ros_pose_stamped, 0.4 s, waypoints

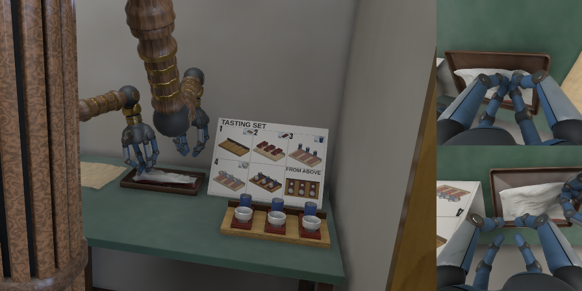R 732 -221 134, 0 -1 -100, 70 71 0, 37, tips 0 -28 179, 29 0 179, 0 29 179, -29 0 179. L 659 -63 66, 0 -25 -97, -71 68 -18, 8, tips 0 18 175, 14 0 177, 4 -10 173, -4 4 181. Base. Camera -776 -558 617, 95 14 -28, 17 -98 6
right_pose: {position: {x: 0.7317, y: -0.2214, z: 0.1337}, orientation: {x: 0.381, y: 0.925, z: -0.002, w: 0.003}}
right_gripper: {position: 0.0371}
right_thumb: {thumb_x: 0.0000, thumb_y: -0.0281, thumb_z: 0.1789}
right_index: {index_x: 0.0288, index_y: -0.0002, index_z: 0.1787}
right_middle: {middle_x: -0.0002, middle_y: 0.0286, middle_z: 0.1793}
right_ring: {ring_x: -0.0291, ring_y: -0.0003, ring_z: 0.1787}
left_pose: {position: {x: 0.6588, y: -0.0630, z: 0.0657}, orientation: {x: 0.384, y: -0.915, z: 0.116, w: 0.048}}
left_gripper: {position: 0.0084}
left_thumb: {thumb_x: 0.0000, thumb_y: 0.0184, thumb_z: 0.1751}
left_index: {index_x: 0.0137, index_y: 0.0002, index_z: 0.1768}
left_middle: {middle_x: 0.0041, middle_y: -0.0096, middle_z: 0.1731}
left_ring: {ring_x: -0.0040, ring_y: 0.0041, ring_z: 0.1812}
base: {forward: 0.0000, left: 0.0000, turn_left: 0.000}

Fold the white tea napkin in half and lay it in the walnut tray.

right_pose: {position: {x: 0.7353, y: -0.2145, z: 0.1138}, orientation: {x: 0.381, y: 0.925, z: -0.002, w: 0.003}}
right_gripper: {position: 0.0200}
right_thumb: {thumb_x: 0.0000, thumb_y: -0.0197, thumb_z: 0.1789}
right_index: {index_x: 0.0205, index_y: -0.0002, index_z: 0.1788}
right_middle: {middle_x: -0.0002, middle_y: 0.0187, middle_z: 0.1788}
right_ring: {ring_x: -0.0212, ring_y: -0.0003, ring_z: 0.1788}
left_pose: {position: {x: 0.6588, y: -0.0630, z: 0.0656}, orientation: {x: 0.384, y: -0.915, z: 0.116, w: 0.048}}
left_gripper: {position: 0.0000}
left_thumb: {thumb_x: 0.0000, thumb_y: 0.0007, thumb_z: 0.1630}
left_index: {index_x: -0.0202, index_y: -0.0005, index_z: 0.1509}
left_middle: {middle_x: 0.0004, middle_y: 0.0162, middle_z: 0.1530}
left_ring: {ring_x: 0.0409, ring_y: 0.0003, ring_z: 0.1462}
base: {forward: -0.0001, left: 0.0000, turn_left: 0.000}
